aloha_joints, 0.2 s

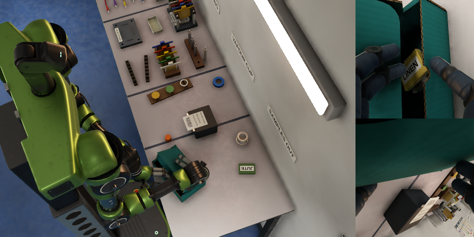R joints 0 -14 104 11 -71 -119, 400 -102 955, -5 71 -71, -57 56 60, 89, tips 0 -54 145, 12 54 146, -12 52 147. L joints -71 -18 103 -1 -62 51, 277 -123 949, 69 -46 -55, -62 1 -78, 30, tips 0 26 145, 12 -25 147, -12 -17 145. Torso joints 825. Base. Camera 113 -737 2707, 18 43 -88, 89 -46 -5
[-1.233, -0.317, 1.790, -0.013, -1.091, 0.884, 0.24, 0.000, 0.026, 0.145, 0.012, -0.025, 0.147, -0.012, -0.017, 0.145, -0.006, -0.239, 1.808, 0.188, -1.233, -2.083, 0.71, 0.000, -0.054, 0.145, 0.012, 0.054, 0.146, -0.012, 0.052, 0.147, 0.825, 0.000, 0.000, 0.000]

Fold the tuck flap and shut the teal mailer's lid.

[-1.246, -0.312, 1.752, -0.015, -1.060, 0.897, 0.27, 0.000, 0.027, 0.145, 0.012, -0.026, 0.147, -0.012, -0.025, 0.148, -0.011, -0.314, 1.836, 0.197, -1.058, -2.114, 0.69, 0.000, -0.054, 0.145, 0.012, 0.050, 0.146, -0.012, 0.052, 0.147, 0.825, 0.000, 0.000, 0.000]
